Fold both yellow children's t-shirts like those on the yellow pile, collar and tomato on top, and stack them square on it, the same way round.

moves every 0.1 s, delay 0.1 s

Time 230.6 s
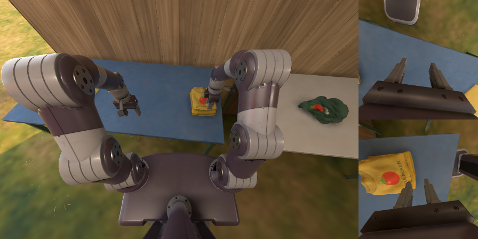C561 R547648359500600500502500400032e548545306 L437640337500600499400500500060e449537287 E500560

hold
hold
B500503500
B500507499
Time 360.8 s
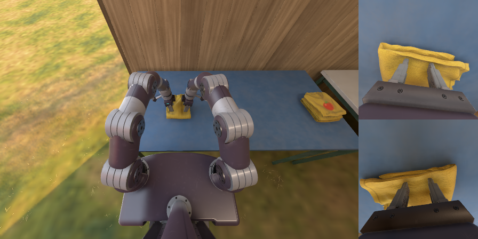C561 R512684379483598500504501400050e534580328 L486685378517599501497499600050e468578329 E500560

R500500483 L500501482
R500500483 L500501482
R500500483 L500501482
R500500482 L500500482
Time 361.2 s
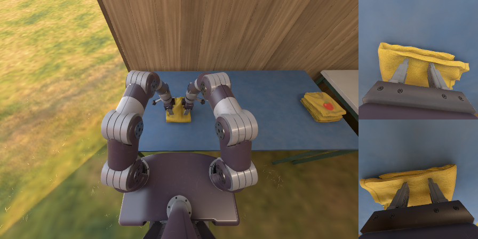C561 R512684371483598500504501400050e533576325 L487685371517599501497499600050e468575326 E500560

R500500482 L500501482
R500500483 L500501482
R500500483 L500501481
R500500483 L500501481
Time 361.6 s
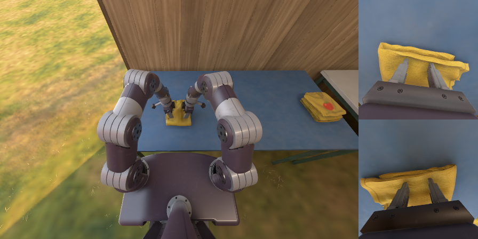C561 R512685364483599500504501400050e533573322 L487685364517599501497499600050e469572323 E500560

R500501482 L500501482
R500500483 L499501482
R500500483 L499501481
R500500483 L500501482
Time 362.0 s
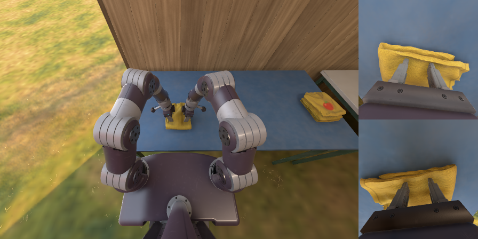C561 R512685357483598500504501400050e533570319 L486685357517599501497499600050e469569320 E500560

R500500483 L500501482
R500500483 L500501482
R500501482 L500501481
R500500483 L500501482
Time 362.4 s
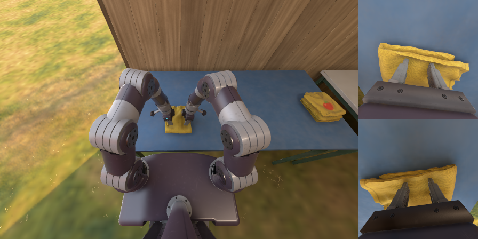C561 R512685349483598500504501400050e532568316 L487685349517599501497499600050e469567317 E500560

R500500483 L500501482
R500500482 L500501482
R500500483 L500501481
R500500483 L500501482
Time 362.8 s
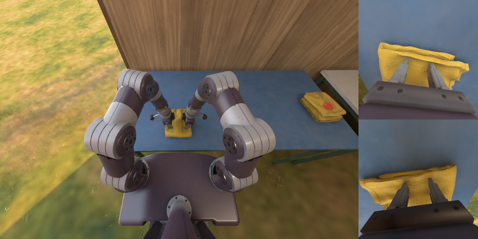C561 R512685343483598500504501400050e532566312 L487685343517598501497499600050e469565313 E500560

R500500483 L499501482
R500501483 L499501481
R500500483 L500501481
R500500483 L500501482
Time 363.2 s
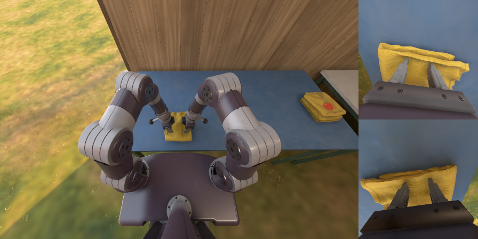C561 R512685336483598500504501400050e532564308 L487685336517598501497499600050e469564309 E500560

R500500482 L500501482
R500500482 L500501482
R500500483 L500501482
R499500484 L500501482
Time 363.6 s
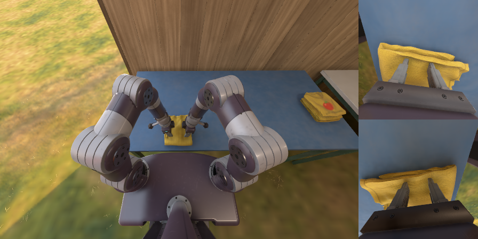C561 R513685329483598500504501400050e532564304 L487685329517598501497499600050e469563305 E500560

R499500483 L500501481
R500500483 L499501481
R500500483 L499501482
R500500483 L500501482
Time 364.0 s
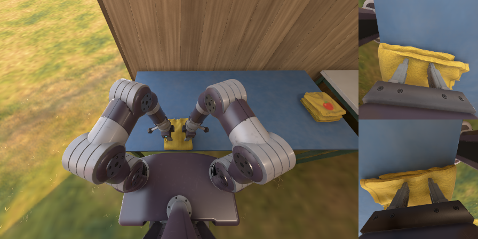C561 R513685322483598500504501400050e532563299 L487685322517598501497499600050e469563299 E500560

R500501483 L500501482
R500501487 L500501486
R500500493
L500501497
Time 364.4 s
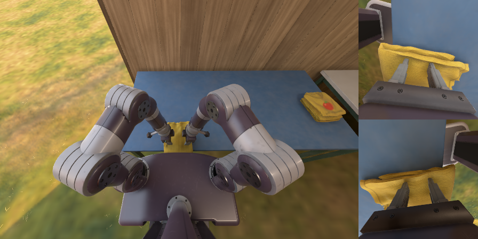C561 R513685317483598500504501400050e533563295 L487685316517598501497499600050e469563295 E500560

hold
hold
hold
hold
hold
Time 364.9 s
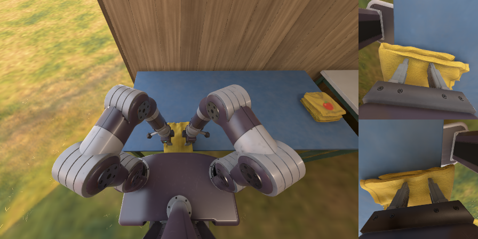C561 R513685316483598500504501400050e533563295 L487685316517598501497500600050e469562295 E500560

hold
R499500498 L500501497
R499500496 L500501496
R500500495 L500500495
R500501496 L500500495
R500501496 L500501495
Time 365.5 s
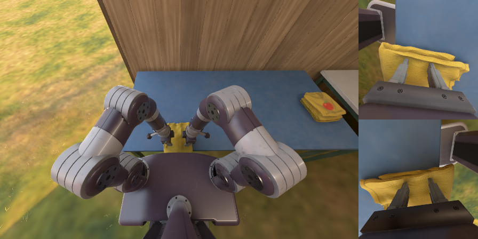C561 R513685315483598500504501400050e533563294 L487685315517598501497500600050e468562294 E500560

R500500496 L500501495
R500500497
hold
hold
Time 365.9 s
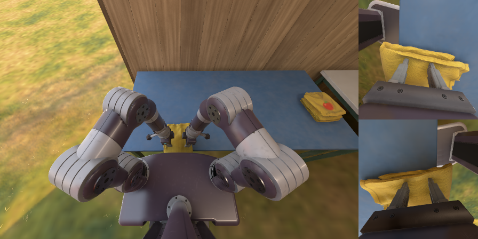C561 R513685314483598500504501400050e533563293 L487685313517598501497500600050e468562293 E500560

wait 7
R499499500 L500500499
R499494500 L500495499
R500488500 L500489500
R500484500 L500484500499500500500
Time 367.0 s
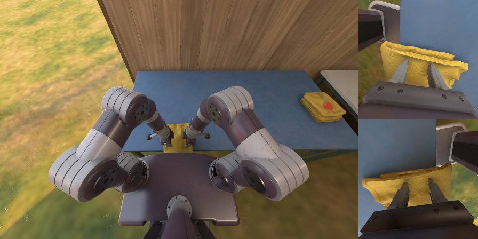C561 R513682313483598500504501400050e533560293 L487683313517598501497500600050e468560293 E500560

R500483500499501500500 L499482501
R501483501499501499500 L499481501
R502484502500500499503 L498480501500500501500
R505485504500500499500 L495479502
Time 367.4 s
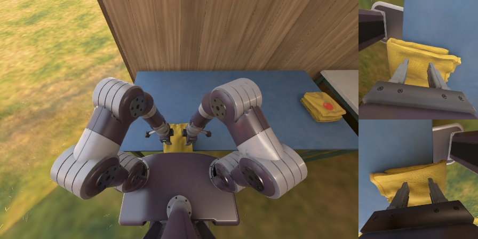C561 R513675314483599500503500400053e534553292 L486674314517599500497500600050e468552292 E500560

R509485507500500498500 L493479502500500502500
R513486511500500497500 L489479503
R516486514500500497504 L486478504500500502500
R518487516 L482478505500500503500
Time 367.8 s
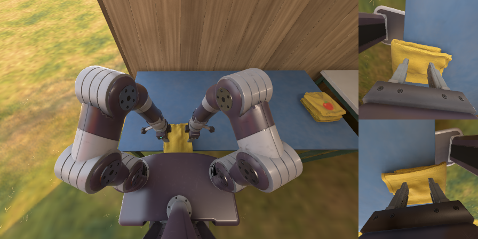C561 R518669319486599500503500400057e536548294 L481665315515599500497500600050e465544290 E500560

R521488518500501497500 L480478505
R522489519500501497500 L479479505499500502500
R522491519500500497504 L478480506499500503500
R521493519500500497500 L478481507500500503500
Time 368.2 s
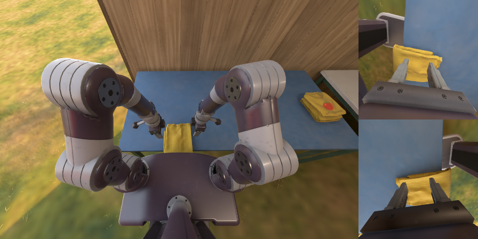C561 R528664327490599499502499400061e541545296 L472656318512599500497501600050e459538285 E500560

R520495518501501497500 L478482507500500503500
R519496517501501497500 L478483507500500503500
R518496517500500497505 L479485507500500504500
R517496517500500497500 L480486508500500504500
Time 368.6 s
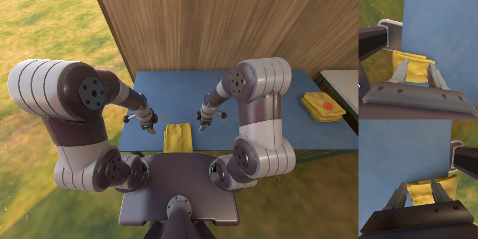C561 R536662335493600499502499400066e544545299 L463649321508600500497500600050e456535281 E500560

R516497516500501497500 L481487510500500503500
R516498515501501497500 L482489511500500503500
R515497515501500497503 L482490511500500503500
R514498514 L483491510500500503500
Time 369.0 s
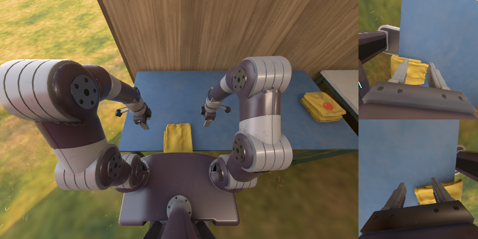C561 R544661343498600500501500400069e547547302 L454643326503600500497501600050e454534280 E500560

R512499512500500498500 L485492509500500503500
R511499511500501498500 L487494509
R509499509501501498500 L489495507500500502500
R506499505 L493496504
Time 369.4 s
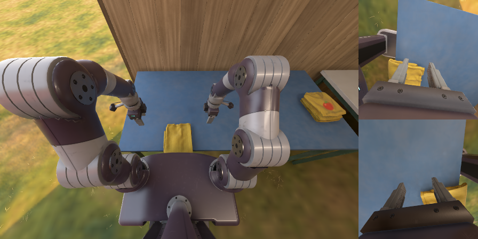C561 R548661347500600500500500400069e548548305 L449641329501600499496501600050e453534281 E500560

hold
hold
hold
L500500499
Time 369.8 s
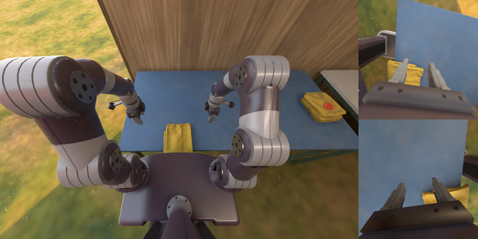C561 R548661347500600500500500400069e549548305 L448641330500600499497501600050e453534281 E500560

B496502500
B488506500
B479511500
B471516500
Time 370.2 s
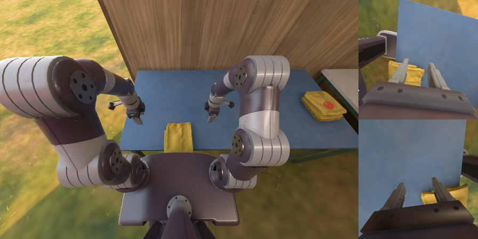C561 R548661346500600500500500400069e548548303 L448641329500600499497501600050e452534279 E500560

B463520500
B456523500
B451526500
B446529500
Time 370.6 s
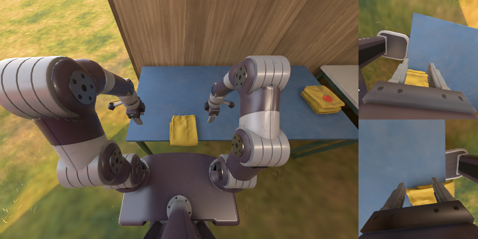C561 R548661347500600500500500400069e550548307 L448641329500600499497501600050e454534284 E500560

B443531500
B441532500
B440532500
B439532500
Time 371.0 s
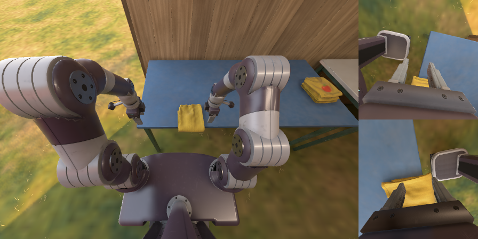C561 R548661347500600500500500400069e549548305 L448641329500600499497501600050e453534281 E500560

B441531500
B445529500
B449527500
B454525500
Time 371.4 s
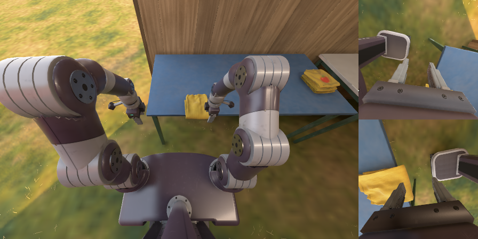C561 R549660348500600500500500400069e550548308 L449641330500600500497500600050e454534285 E500560

B460521500
B467517500
B475513500
B483509500
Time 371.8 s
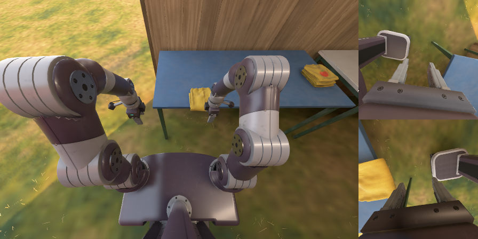C560 R549660348500600500500500400069e549548306 L449641330500600500497500600050e453534283 E500560

B492505500
hold
hold
hold
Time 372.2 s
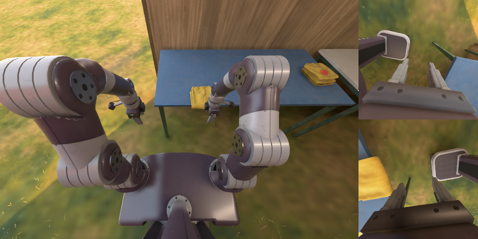C561 R548661347500600500500500400069e549548305 L448641329500600499497501600050e453534281 E500560

hold
hold
hold
hold
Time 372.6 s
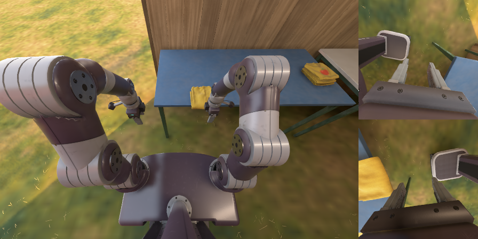C561 R548661347500600500500500400069e549548305 L448641330500600499497501600050e453534282 E500560

hold
hold
R498502502506499500500
R497505505512499500503
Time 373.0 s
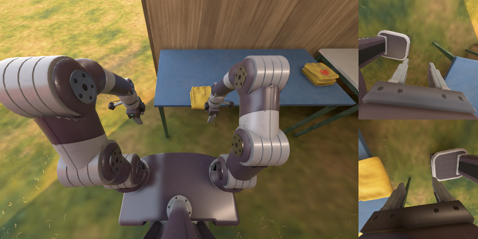C561 R548661348500600503501503400069e548548304 L448641329500600499497501600050e453534281 E500560

R498506506515499500500
R499506506515499500500
R500507506515500500500
R501507506514500500500
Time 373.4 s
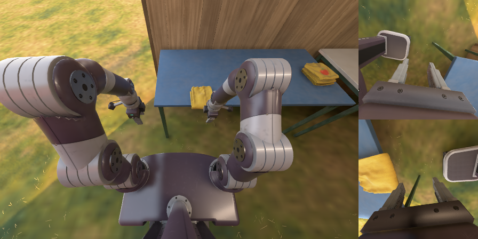C561 R547664351500597525502525403072e548548302 L448641330500600499497501600050e453534282 E500560

R500507507514500501500
R500507507515500500500e500510497 Le500499500
R501506506515500500500
R501506506515500500500
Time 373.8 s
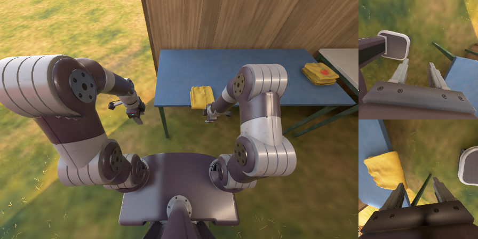C561 R548668354499589545502545411072e548552301 L448641330500600499497501600050e453534282 E500560

R500506506514500500500
R500507506514500500503
R500507507515500500500
R500507507515500500500
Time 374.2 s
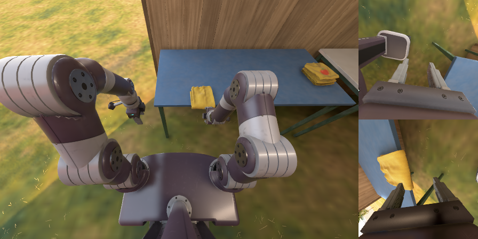C561 R547671358499577563501563423075e548559305 L448641330500600499497501600050e453534282 E500560

R500506506515500500500
R500506506515500500500
R500506507515500500500
R500507506514500500500
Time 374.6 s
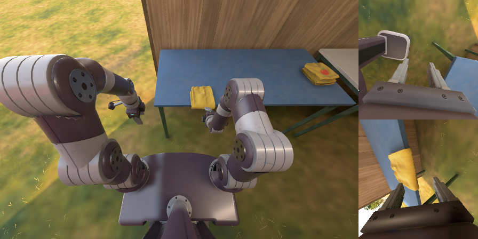C561 R547674361499562579501579438075e548570309 L448641330500600499497501600050e453534282 E500560

R500507506513500501500
R500507506512500501500
R500507506511500500500
R500507506511500500500
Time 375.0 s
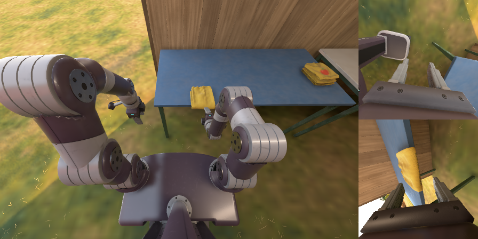C561 R547677364498547588501588453075e548582313 L448641330500600499497501600050e453534282 E500560

R500506507512500500500
R500507507512500500500
R500507506511500500500
R500507505511500500500
